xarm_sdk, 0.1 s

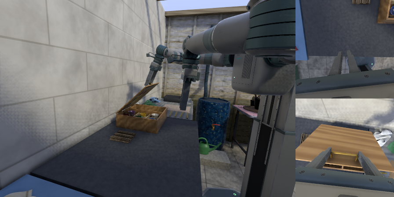R 650 -280 306, 33 -9 -94, -27 -96 0, 97. L 481 200 257, 7 -2 -100, -10 -100 2, 18. Base. Camera 619 841 409, 3 -98 -19, -100 -4 4
right.set_servo_cartesian([650.5, -280.3, 305.7, -179.7, -20.0, -15.5])
right.set_gripper_position(646)
left.set_servo_cartesian([480.6, 200.3, 256.8, 179.1, -4.0, -5.5])
left.set_gripper_position(121)
base.move(0.0, 0.0, 0.0)

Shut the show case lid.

right.set_servo_cartesian([624.4, -274.6, 283.7, -179.8, -19.8, -15.0])
right.set_gripper_position(619)
left.set_servo_cartesian([480.0, 200.1, 257.1, 179.1, -4.1, -5.5])
base.move(-0.1, 0.0, 0.0)
